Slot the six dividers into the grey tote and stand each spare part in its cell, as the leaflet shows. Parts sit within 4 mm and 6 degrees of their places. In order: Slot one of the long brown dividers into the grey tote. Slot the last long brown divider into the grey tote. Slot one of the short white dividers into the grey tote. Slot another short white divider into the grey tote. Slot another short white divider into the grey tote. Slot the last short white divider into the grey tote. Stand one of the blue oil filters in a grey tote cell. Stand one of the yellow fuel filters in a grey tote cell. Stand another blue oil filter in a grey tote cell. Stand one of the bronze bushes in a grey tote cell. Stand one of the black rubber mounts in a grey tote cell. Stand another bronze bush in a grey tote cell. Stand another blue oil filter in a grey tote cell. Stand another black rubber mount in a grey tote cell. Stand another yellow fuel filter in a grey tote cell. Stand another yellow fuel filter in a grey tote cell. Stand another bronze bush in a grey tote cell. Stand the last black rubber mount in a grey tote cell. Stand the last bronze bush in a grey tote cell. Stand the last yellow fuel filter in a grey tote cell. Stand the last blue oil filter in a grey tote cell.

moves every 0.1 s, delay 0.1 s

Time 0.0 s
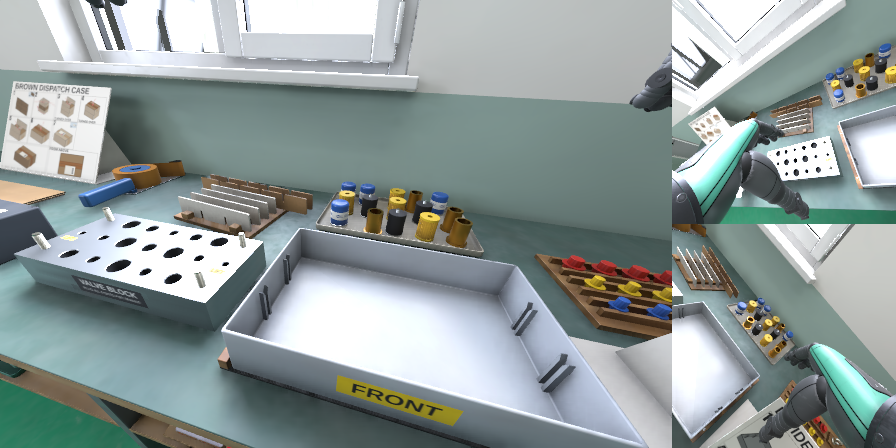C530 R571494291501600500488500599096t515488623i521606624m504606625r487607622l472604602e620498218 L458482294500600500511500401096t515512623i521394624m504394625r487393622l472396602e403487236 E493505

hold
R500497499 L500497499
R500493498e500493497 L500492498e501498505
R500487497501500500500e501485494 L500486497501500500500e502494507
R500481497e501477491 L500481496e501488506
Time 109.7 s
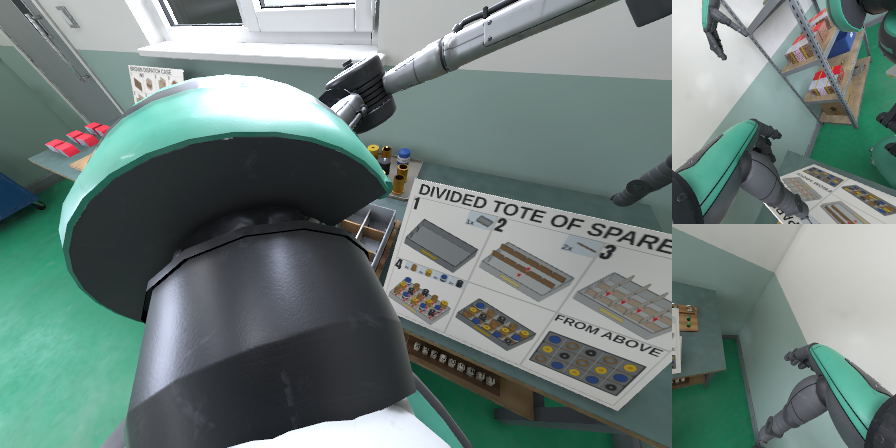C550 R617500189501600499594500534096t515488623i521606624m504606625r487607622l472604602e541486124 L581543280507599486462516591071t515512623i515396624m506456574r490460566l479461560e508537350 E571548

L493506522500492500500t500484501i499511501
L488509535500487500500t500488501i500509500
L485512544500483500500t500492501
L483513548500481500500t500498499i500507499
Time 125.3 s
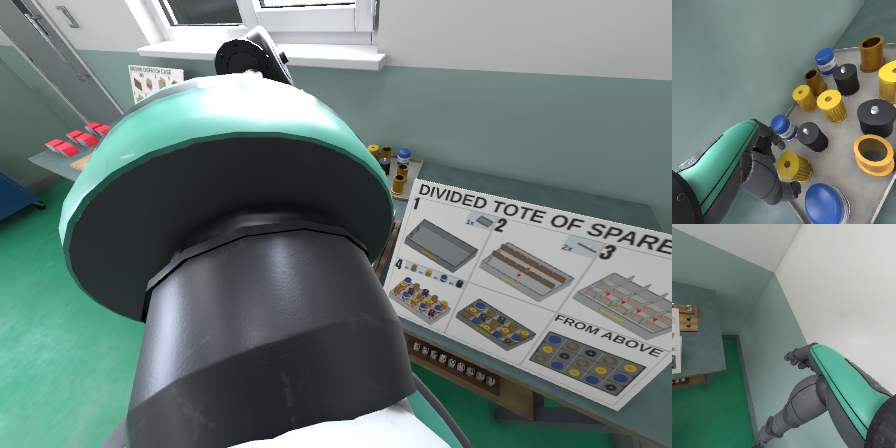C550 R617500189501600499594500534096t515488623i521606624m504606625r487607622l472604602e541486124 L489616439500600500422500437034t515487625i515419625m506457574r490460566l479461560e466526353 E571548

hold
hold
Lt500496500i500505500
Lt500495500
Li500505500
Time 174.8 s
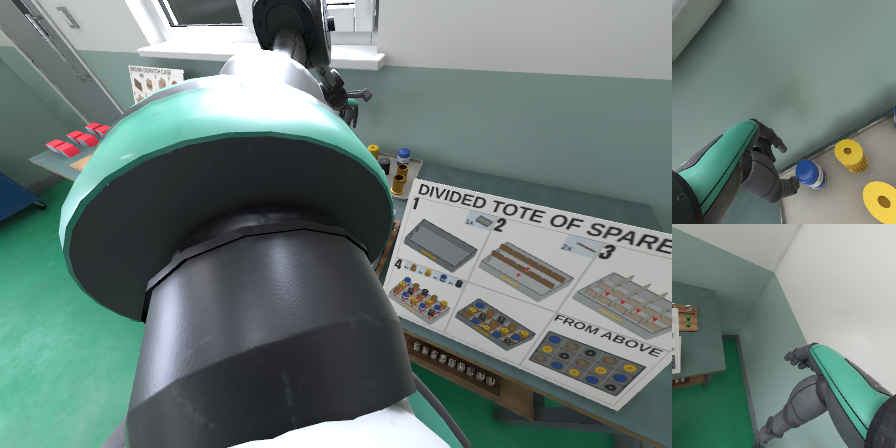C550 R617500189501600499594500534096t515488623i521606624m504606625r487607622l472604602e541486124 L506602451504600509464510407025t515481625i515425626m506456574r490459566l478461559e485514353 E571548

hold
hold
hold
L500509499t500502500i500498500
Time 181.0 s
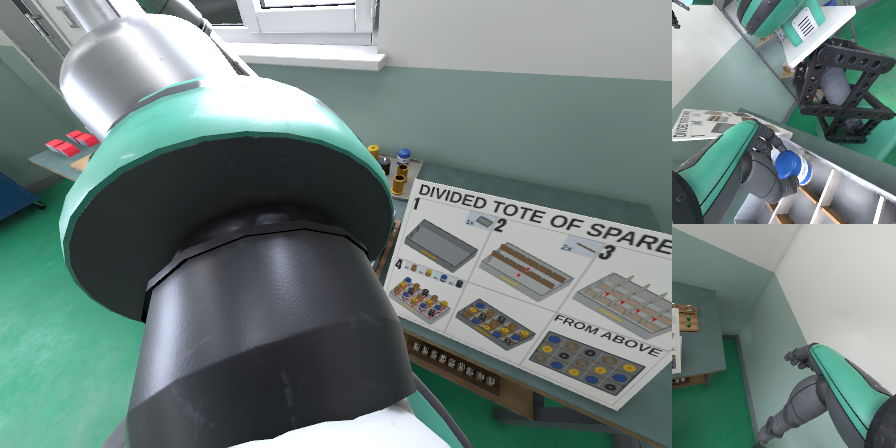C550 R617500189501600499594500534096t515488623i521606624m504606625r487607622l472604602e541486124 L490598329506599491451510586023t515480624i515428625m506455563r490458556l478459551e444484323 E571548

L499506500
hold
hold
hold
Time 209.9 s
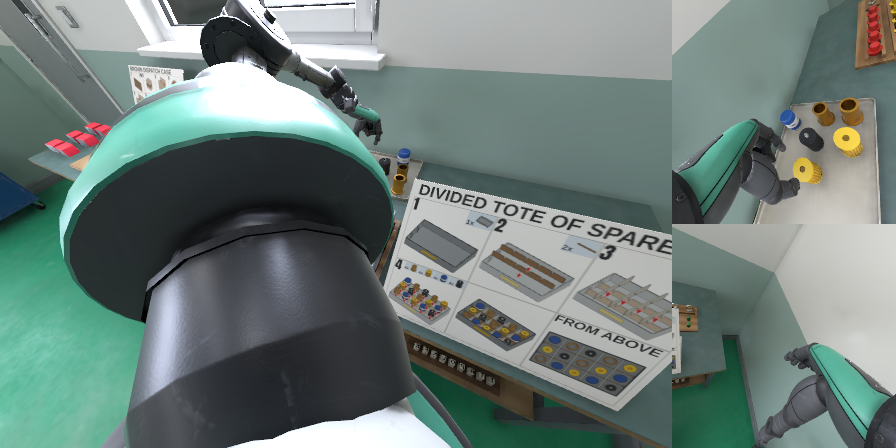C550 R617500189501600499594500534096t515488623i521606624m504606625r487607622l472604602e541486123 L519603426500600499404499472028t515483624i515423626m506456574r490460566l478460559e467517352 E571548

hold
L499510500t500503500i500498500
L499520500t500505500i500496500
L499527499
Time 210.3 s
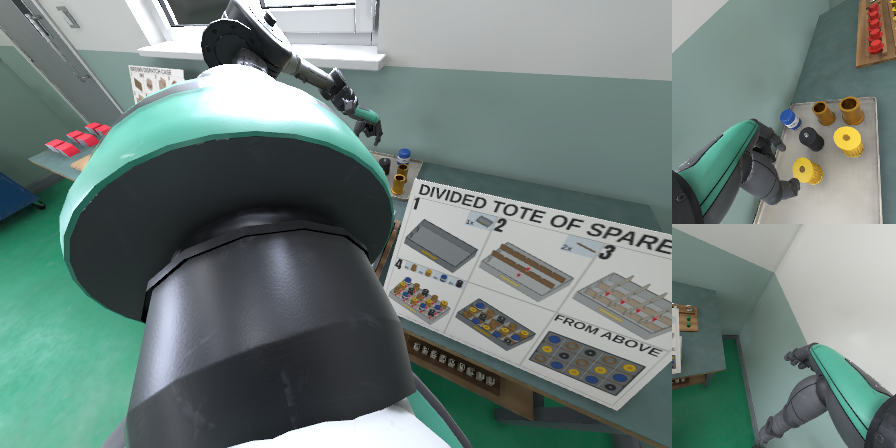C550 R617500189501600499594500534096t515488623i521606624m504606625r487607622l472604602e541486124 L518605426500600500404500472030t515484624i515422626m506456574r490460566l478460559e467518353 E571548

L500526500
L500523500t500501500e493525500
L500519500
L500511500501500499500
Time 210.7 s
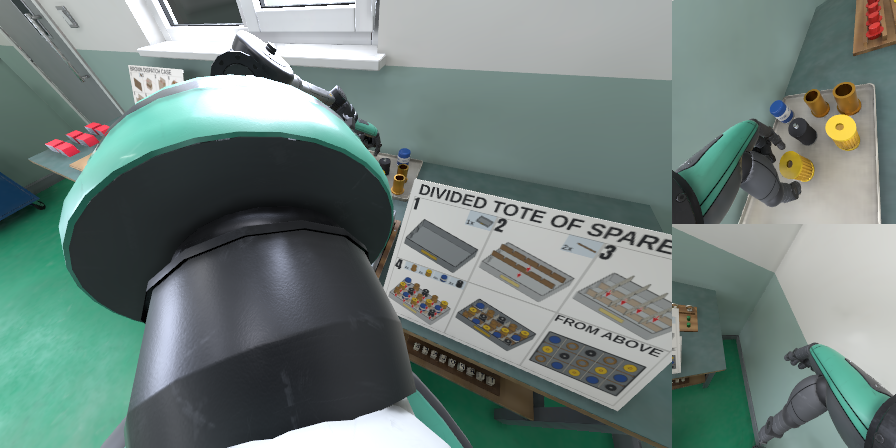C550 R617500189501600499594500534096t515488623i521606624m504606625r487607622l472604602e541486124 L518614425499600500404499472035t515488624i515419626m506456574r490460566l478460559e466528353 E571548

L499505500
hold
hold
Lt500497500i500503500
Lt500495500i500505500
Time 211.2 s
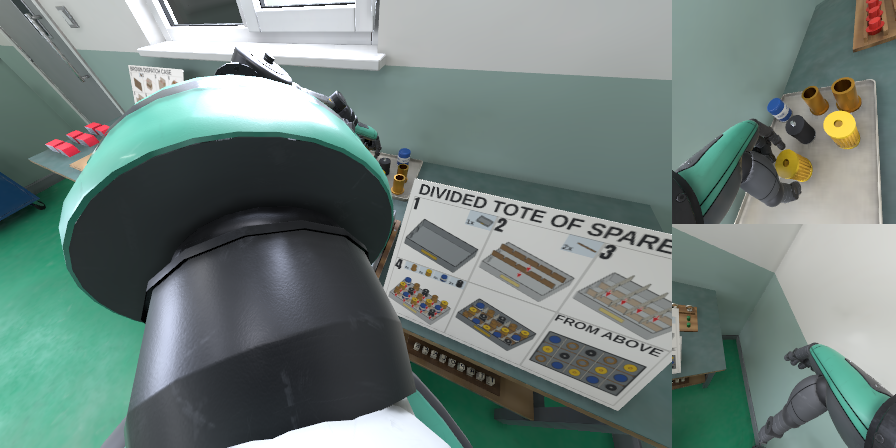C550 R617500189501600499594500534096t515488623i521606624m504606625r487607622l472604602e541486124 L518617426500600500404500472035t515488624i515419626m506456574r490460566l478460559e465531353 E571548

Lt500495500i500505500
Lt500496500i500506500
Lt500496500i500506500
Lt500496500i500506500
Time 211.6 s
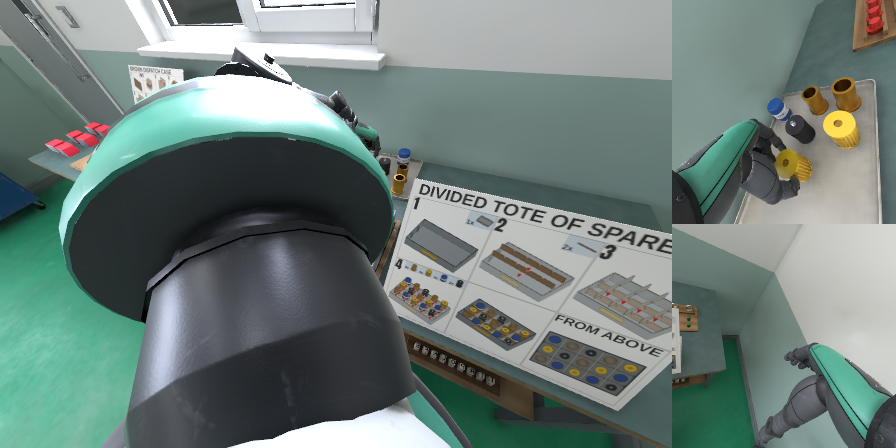C550 R617500189501600499594500534096t515488623i521606624m504606625r487607622l472604602e541486124 L518617425500600500404500472027t515483624i515425626m506456574r490460566l478460559e465531353 E571548

Lt500496500i500506500
Lt500498499i500503499
Lt500494499i501507498m500500498r500500499l501500499
Lt501489498i502511497m500500497r500500497l501500497
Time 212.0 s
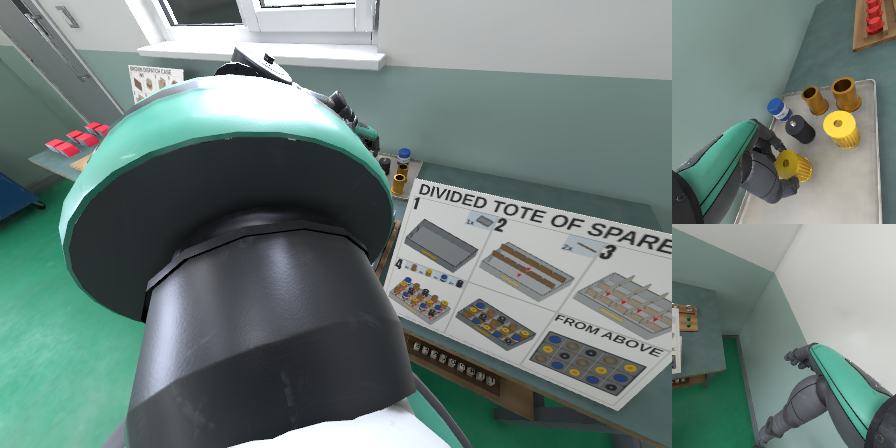C550 R617500189501600499594500534096t515488623i521606624m504606625r487607622l472604602e541486124 L518617425500600500404500472024t515481624i515429625m507456574r490460566l478460559e465531353 E571548

L500497500t501488498m500500497
L500487500i501510498m500500497r500500497
L500475499m500500497r500500497l500500498
L499460496500502500500m500500497l500499498
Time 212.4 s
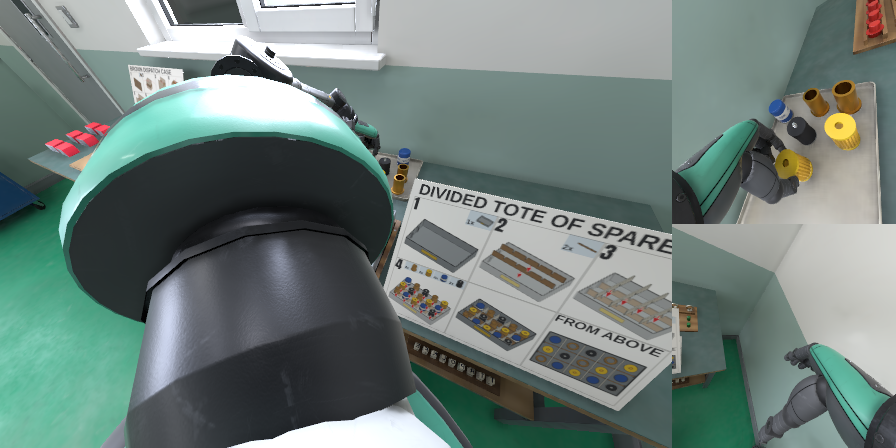C550 R617500189501600499594500534096t515488623i521606624m504606625r487607622l472604602e541486124 L518616425500600500404500472021t515480624i515430625m507456571r490460563l479460556e465529353 E571548

L497453489500506500500m500500497r500500497l500499498
L493459477500512501500
L489474464499516501500m500500497r500499497l500499498
L487488457499519500500
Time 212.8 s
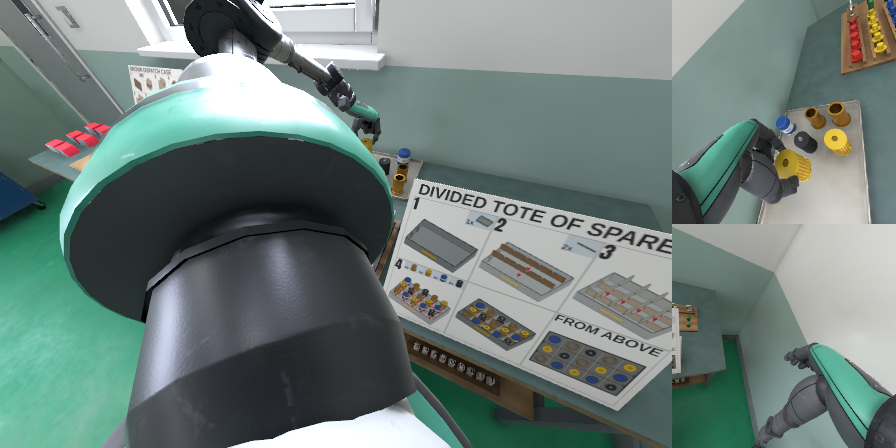C550 R617500189501600499594500534096t515488623i521606624m504606625r487607622l472604602e541486124 L517598419500600501401500483021t515480624i515430625m507456567r490460559l479459554e465512351 E571548

L487495455499520500500m500500497r500499498l500499498
L488498455499521500500
L489499456499521501500m500499498r499499498l500500499
L490499457499521501500
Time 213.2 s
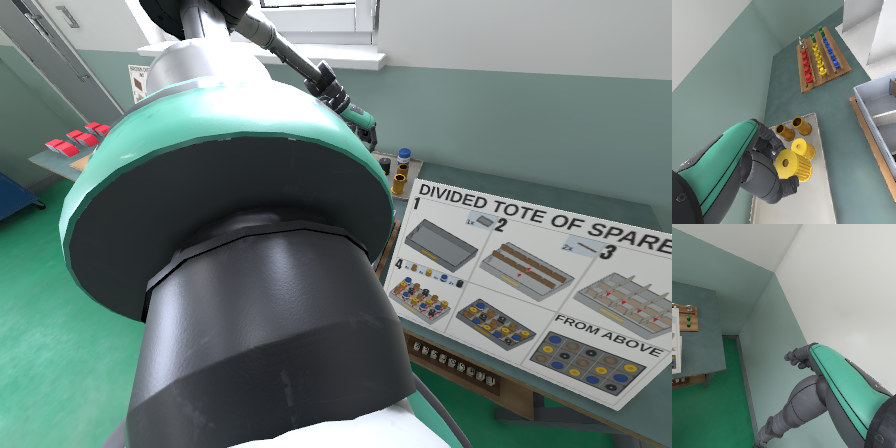C550 R617500189501600499594500534096t515488623i521606624m504606625r487607622l472604602e541486124 L512596402501600501401501510021t515480624i515430625m507456564r490459557l478458552e459501345 E571548

L490499458499521501500
L490499458498521500500
L490499458498521500500
L490499458499521501500
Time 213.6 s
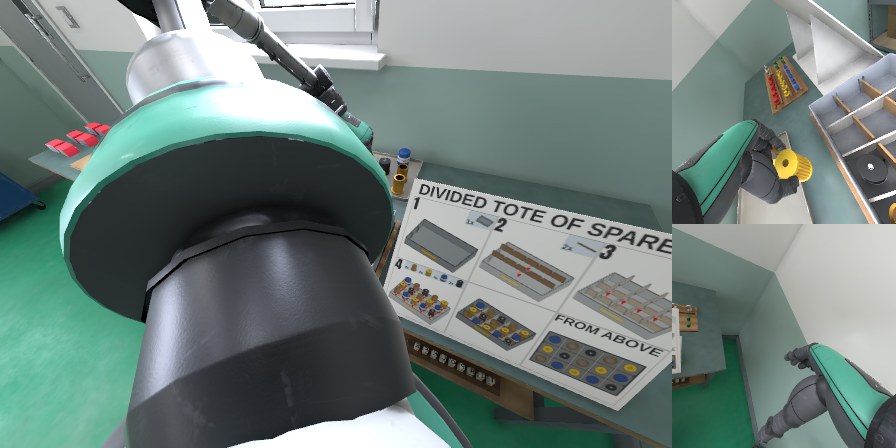C550 R617500189501600499594500534096t515488623i521606624m504606625r487607622l472604602e541486124 L508595385501600501407500538022t515480624i515430625m507455563r490458556l478458551e455495340 E571548

L490499458500521501500
L491499458499521500500
L490499457499521500500
L489499457499521501500
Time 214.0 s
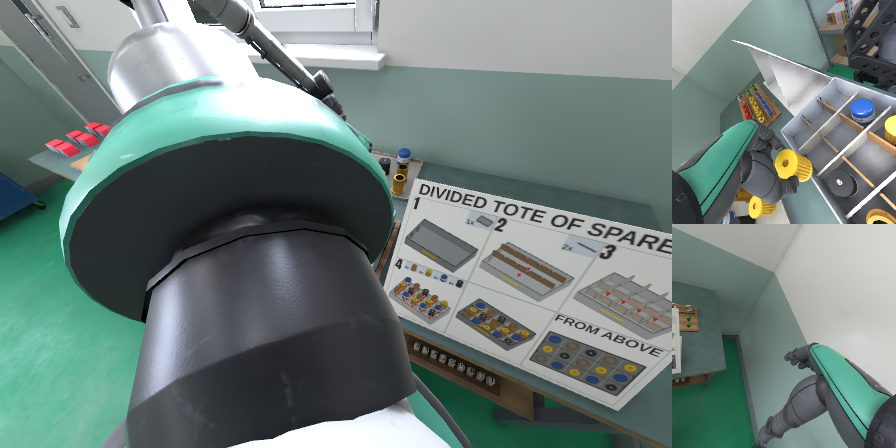C550 R617500189501600499594500534096t515488623i521606624m504606625r487607622l472604602e541486124 L504595368501600500422500562022t515480624i515430625m507455563r490458556l478458551e453490336 E571548

L489499456499521501500
L490501455499521500500
L490505457499520500500
L493512470500516500500
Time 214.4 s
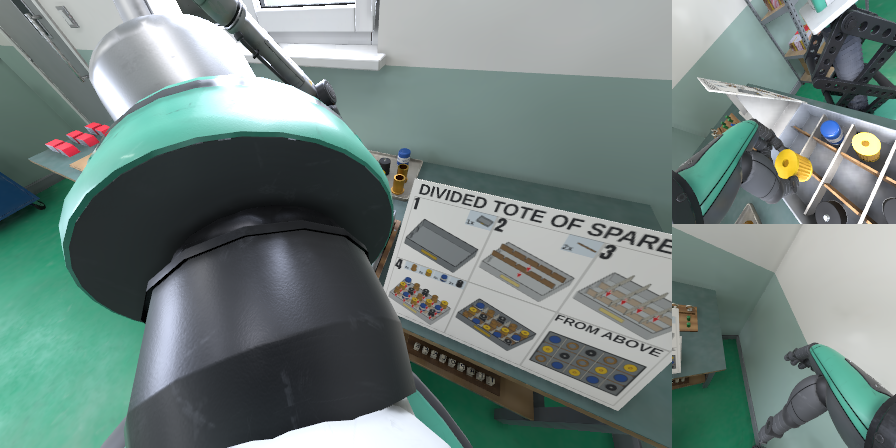C550 R617500189501600499594500534096t515488623i521606624m504606625r487607622l472604602e541486124 L499595350501600500443500582022t515480624i515430625m507455563r490458556l478458551e452485331 E571548

L496516485500512501500
L499513495
hold
hold
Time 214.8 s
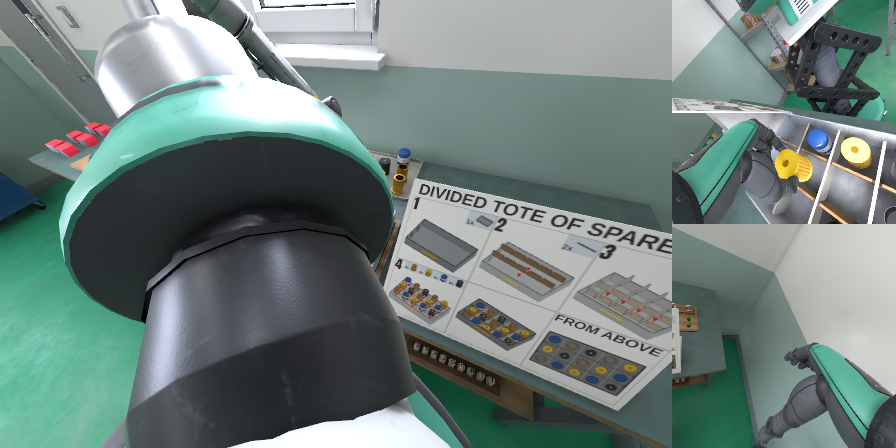C550 R617500189501600499594500534096t515488623i521606624m504606625r487607622l472604602e541486124 L498600344500600500455500589022t515480624i515430625m507455563r490458556l478458551e453486332 E571548

hold
L500509500
L500519500499501500500
L500528501
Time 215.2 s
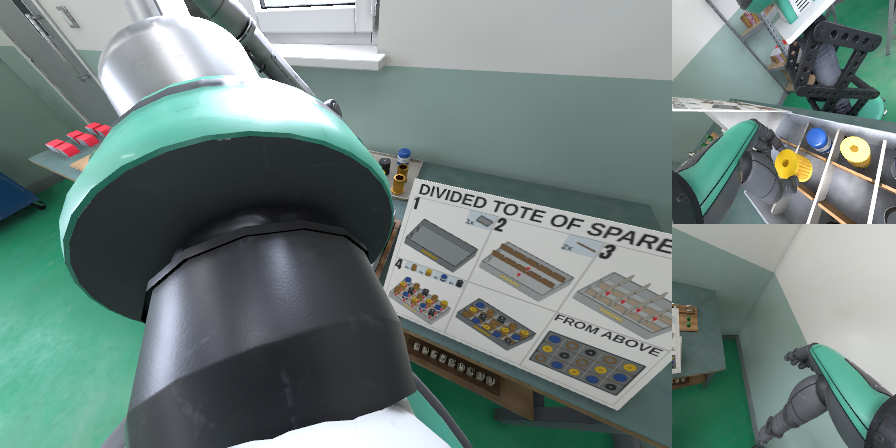C550 R617500189501600499594500534096t515488623i521606624m504606625r487607622l472604602e541486124 L498602344500600500455500589022t515480624i515430625m507455563r490458556l478458551e453487333 E571548

L500529501
L500525500
L500518500
L500512500
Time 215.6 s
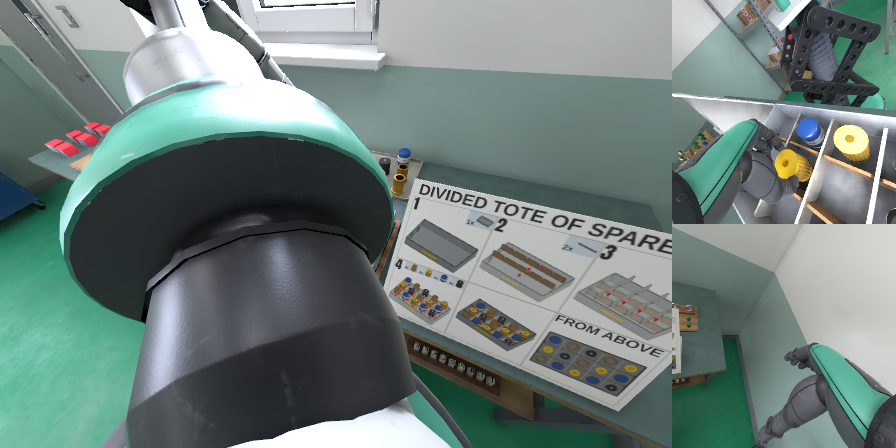C550 R617500189501600499594500534096t515488623i521606624m504606625r487607622l472604602e541486123 L498613344500600499455501589022t515480624i515430625m507455563r490458556l478458551e455494339 E571548

L500509499
hold
hold
hold
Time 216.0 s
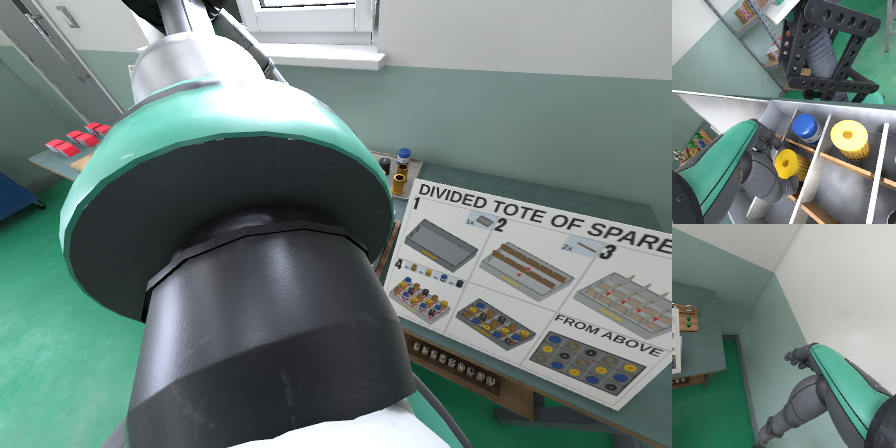C550 R617500189501600499594500534096t515488623i521606624m504606625r487607622l472604602e541486124 L498616344500600499455500589022t515480624i515430625m507455563r490458556l478458551e456497342 E571548

hold
L500500500t500495499i501505499
Lt500501500i500501500
Li500499500
Lt500501500i500498500
Lt500501500i500498500
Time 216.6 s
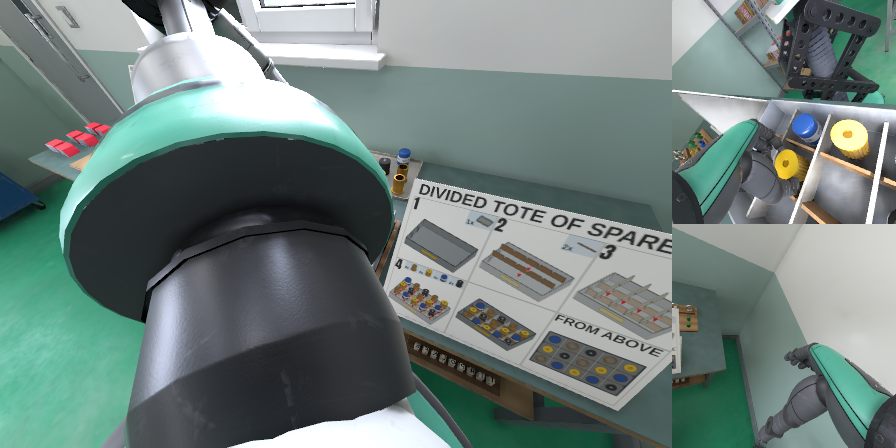C550 R617500189501600499594500534096t515488623i521606624m504606625r487607622l472604602e541486124 L498617344500600499455500589024t515481624i515429625m507455563r490458556l478458551e456497342 E571548

Lt500502500i500498500
hold
Lt500501500i500497500m500500502r500501501l500501501
Lm500501505r500503503l500501504
Li500498500m500500506r500501506l500501503
L500493500i500499500m500500506r500500504l501501505
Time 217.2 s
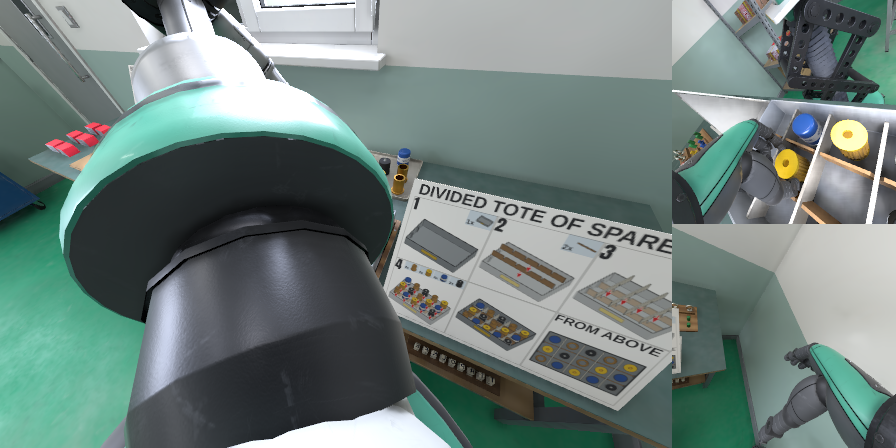C550 R617500189501600499594500534096t515488623i521606624m504606625r487607622l472604602e541486124 L498616344500600499455500589028t515483624i515425625m507456565r490460557l478459552e456497342 E571548

L500482500i500499500m500500506r500500503l501501504
L503469504500497500500r500499504l501501504
L508459509500493500500
L515462519500488500500m500500501r500500502
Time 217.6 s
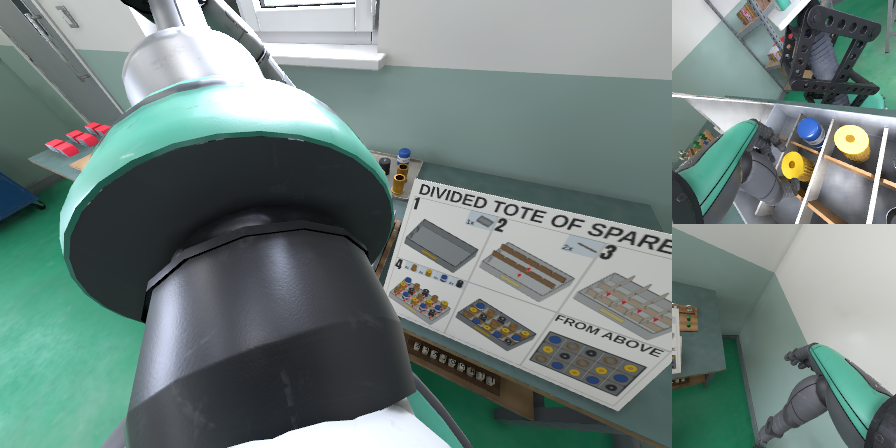C550 R617500189501600499594500534096t515488623i521606624m504606625r487607622l472604602e541486124 L498610344500600500454500589028t515483624i515424625m507456573r490460563l478461558e455493338 E571548

L523475530500484499500r500500502l500500501
L528488537500481499500
L530496539500480500500r500500501
L529498538500480500500
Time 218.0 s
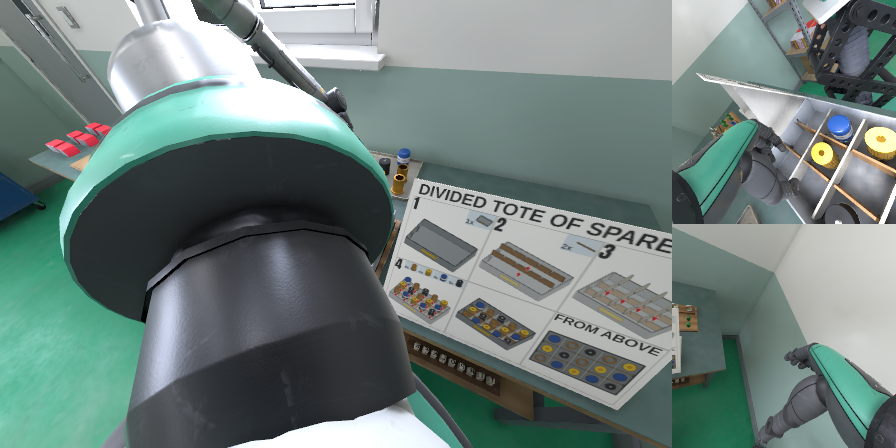C550 R617500189501600499594500534096t515488623i521606624m504606625r487607622l472604602e541486124 L505599353500600500440500580028t515483624i515424625m507456574r490460565l478461559e455489336 E571548

L529499537500480500500
L528498536500480499500
L528498535501480499500
L528498535501480499500
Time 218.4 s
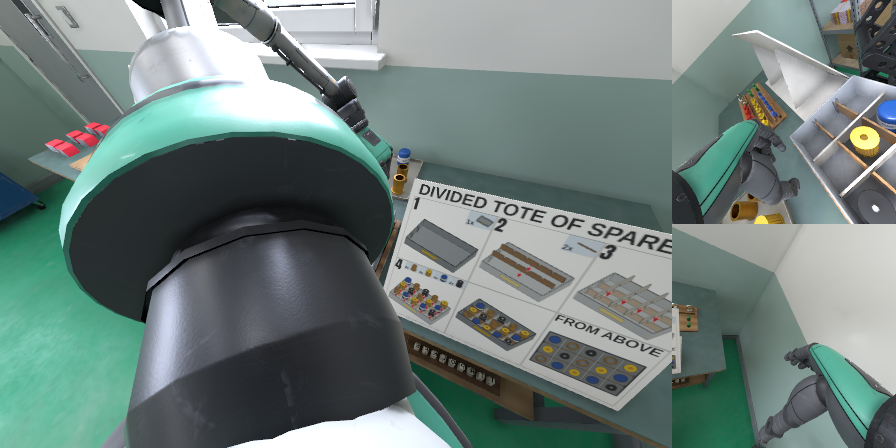C550 R617500189501600499594500534096t515488623i521606624m504606625r487607622l472604602e541486124 L518598370500600499418501557028t515483624i515424625m507456574r490460566l478461560e459495341 E571548

L528499536501480500500
L528499536501480500500
L528499536501480500500
L529498536501480500500e514514510
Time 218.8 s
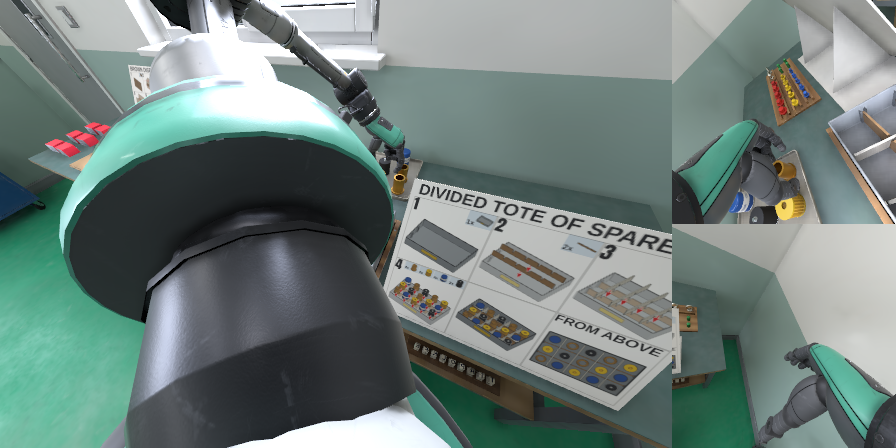C550 R617500189501600499594500534096t515488623i521606624m504606625r487607622l472604602e541486124 L529597385500600499405500532028t515483624i515424625m507456574r490460566l478461560e464499346 E571548

L530499537501480499500
L530501538501480499500
L530506537501481500500
L525512530501483500500
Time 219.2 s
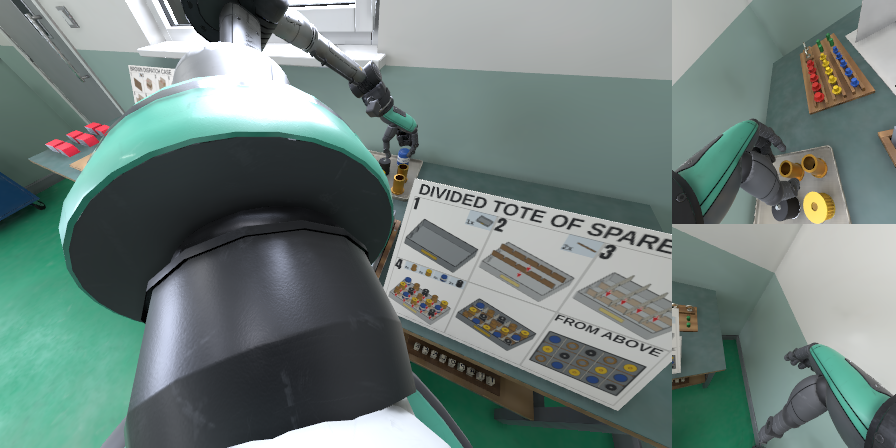C550 R617500189501600499594500534096t515488623i521606624m504606625r487607622l472604602e541486124 L541597400500600499400501504028t515483624i515424625m507456574r490460566l478461560e471505350 E571548

L515518519502486500500
L506517508501491499500
L501510502501496499500
hold
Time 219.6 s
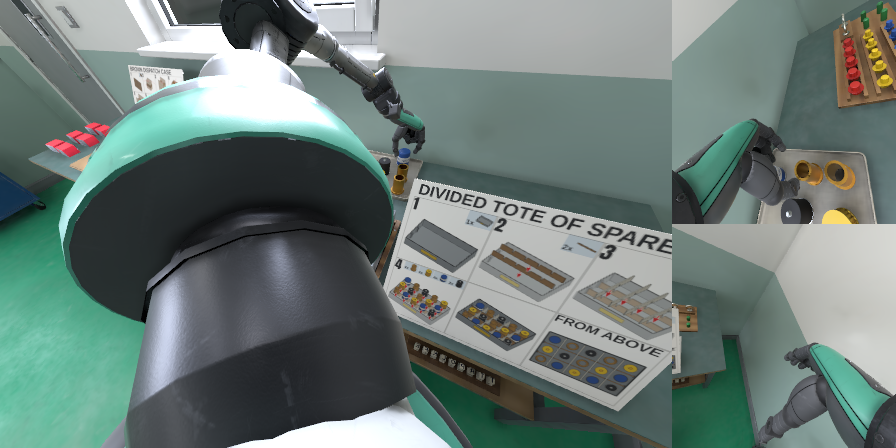C550 R617500189501600499594500534096t515488623i521606624m504606625r487607622l472604602e541486123 L548602408500600499401500485028t515483624i515424625m507456574r490460566l478461560e478511352 E571548

hold
hold
hold
L500510500t500502500i500498500
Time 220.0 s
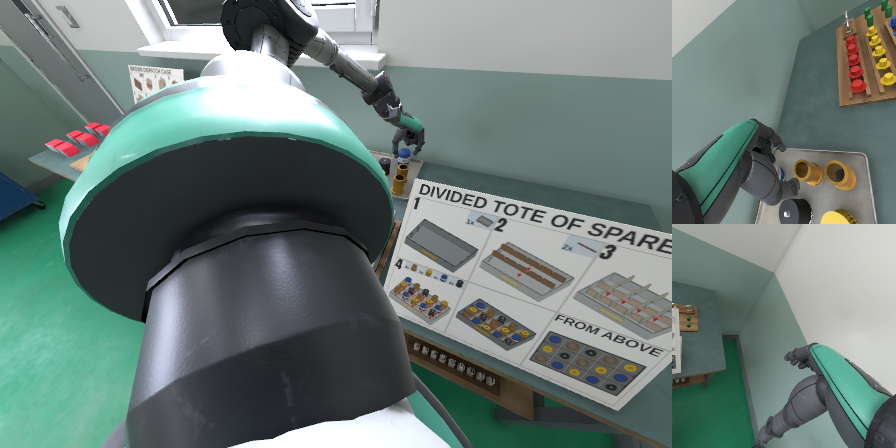C550 R617500189501600499594500534096t515488623i521606624m504606625r487607622l472604602e541486124 L548603409501600500401501484028t515483624i515424625m507456574r490460566l478461560e478511353 E571548

L500519500500500501500
L500526500
L501525501
L500524500
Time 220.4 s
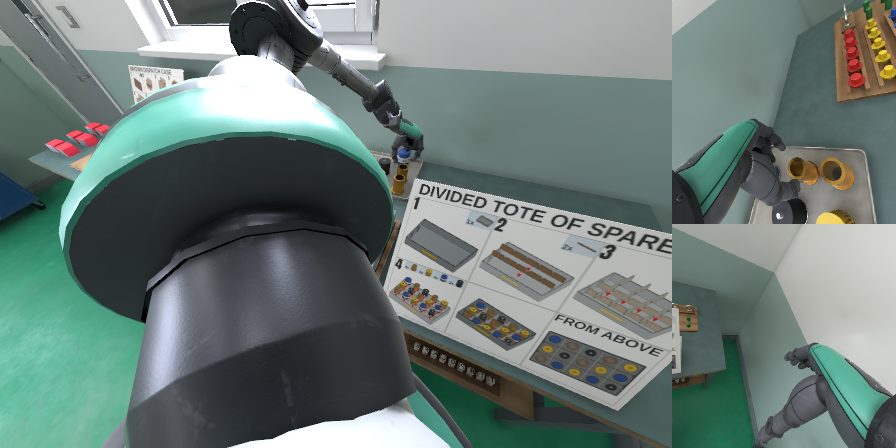C550 R617500189501600499594500534096t515488623i521606624m504606625r487607622l472604602e541486124 L548608409500600500401500484031t515485624i515422625m507456574r490460566l478461560e480515354 E571548

L500520500
L499512499
hold
hold
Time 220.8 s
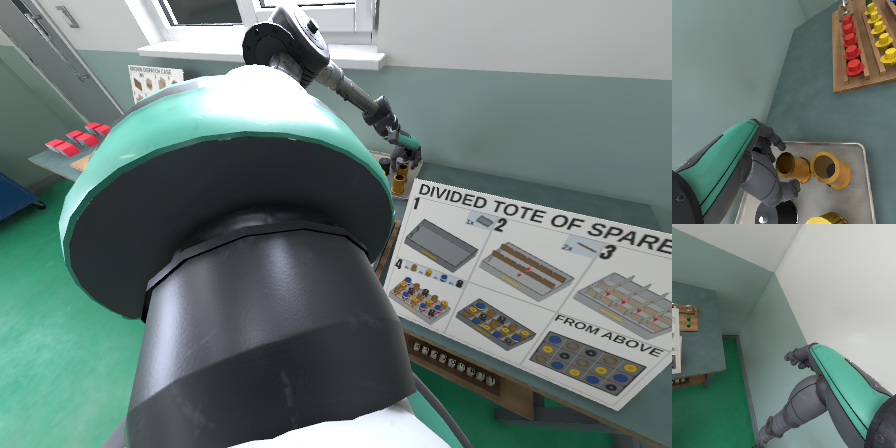C550 R617500189501600499594500534096t515488623i521606624m504606625r487607622l472604602e541486124 L547618409499600500401499484031t515485624i515422625m507456574r490460566l478461560e481521355 E571548

hold
Lt500497500i500503500
Lt500495500i500505500
hold
Lt500496500i500505500
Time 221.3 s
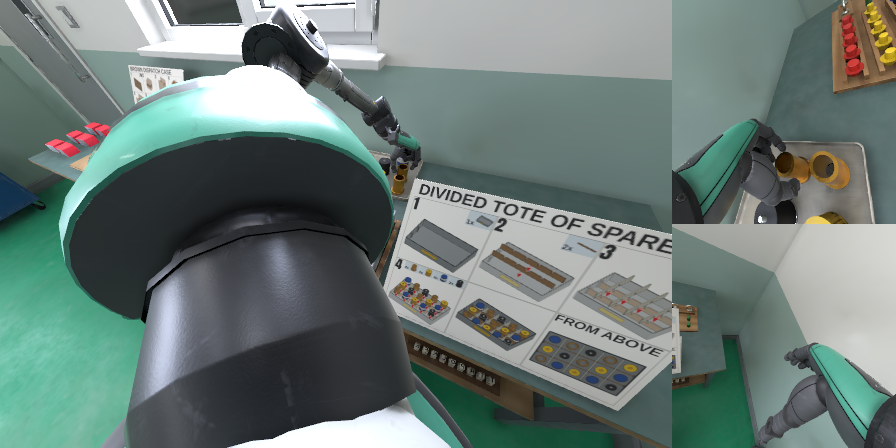C550 R617500189501600499594500534096t515488623i521606624m504606625r487607622l472604602e541486124 L548618409500600500401500484028t515483624i515424625m507456574r490460566l478461560e481521355 E571548

Lt500497500i500504500
Lt500497500i500504500
Lt500497500i500504500
Lt500501500i500504500
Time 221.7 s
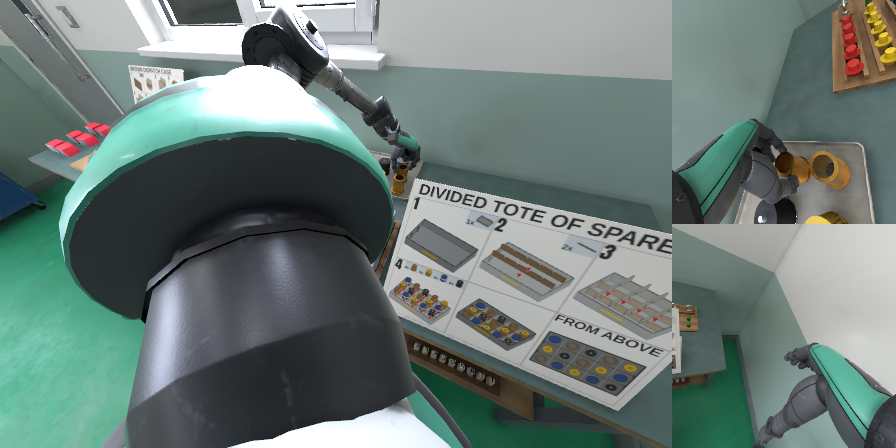C550 R617500189501600499594500534096t515488623i521606624m504606625r487607622l472604602e541486124 L548618409500600500401500484022t515479624i515429625m507456574r490460566l478461560e481521355 E571548

Lt500502500i500504500
Lt500498500i500501500
Lt500493499i501505499m500500499r500500499l501500499
L500500500t501488498i502509497m500500497r500500497l501500497
L500498500t501488498i502510497
L501488500t501488498i501511497m500500497r500500497l501500497
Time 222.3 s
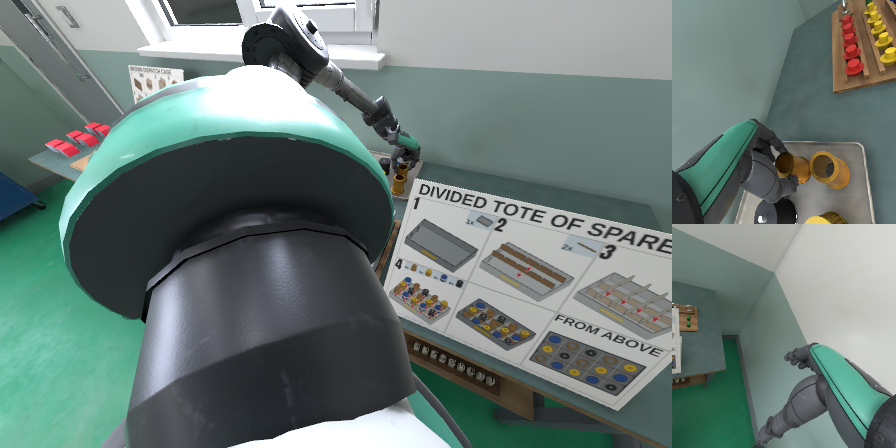C550 R617500189501600499594500534096t515488623i521606624m504606625r487607622l472604602e541486124 L548618409500600500401500484019t515478624i515432625m507456573r490460565l479461559e481521355 E571548

L500475500m500500497r500500497l501500497
L498460499500502500500m500500497
L493452495500503500500m500500497r500500497l500500498
L481456485500509500500m500500497r500499497l500500498
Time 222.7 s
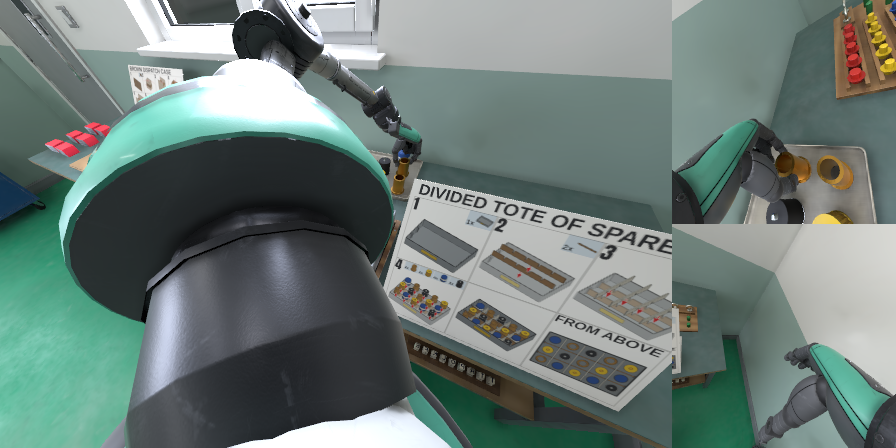C550 R617500189501600499594500534096t515488623i521606624m504606625r487607622l472604602e541486123 L547609408500600500401500485018t515478624i515433625m507456569r490460561l479461555e479515353 E571548

L468468475500514501500
L460483468499518501500m500500497r500499498l500499498
L458492466499519501500
L458498464499519501500m500499498r500499498
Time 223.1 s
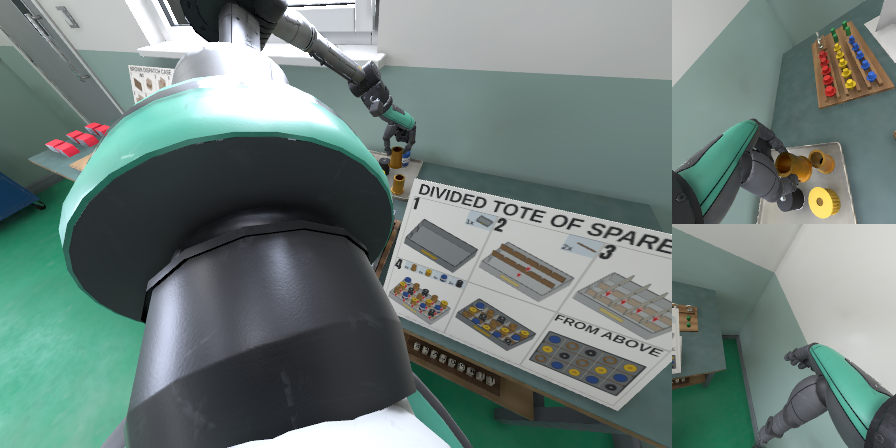C550 R617500189501600499594500534096t515488623i521606624m504606625r487607622l472604602e541486124 L537596400500600501400500502018t515478624i515433625m507456565r490459558l479460553e468504349 E571548

L459498465499519501500
L460498465499520500500m500499499l500499499
L460498466499520500500r499499499
L461498466499520501500
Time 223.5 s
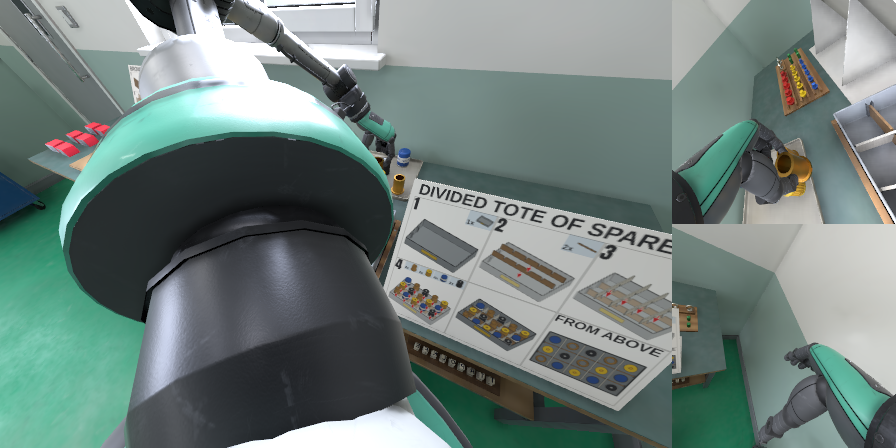C550 R617500189501600499594500534096t515488623i521606624m504606625r487607622l472604602e541486124 L523595388500600501403500524019t515478624i515433625m507455563r490458557l479460552e457498342 E571548

L461498466499519501500
L461498466499519501500
L460498466499520501500
L460497465499520501500
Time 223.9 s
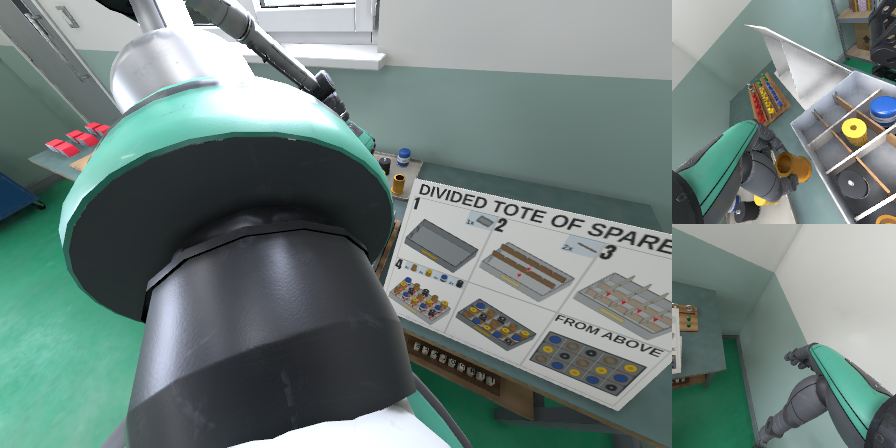C550 R617500189501600499594500534096t515488623i521606624m504606625r487607622l472604602e541486124 L506595372500600501415500552019t515478624i515433625m507455563r490458556l478459551e451492336 E571548

L460498464499520501500
L459501464499519501500
L462504467499518500500
L473511476499515500500
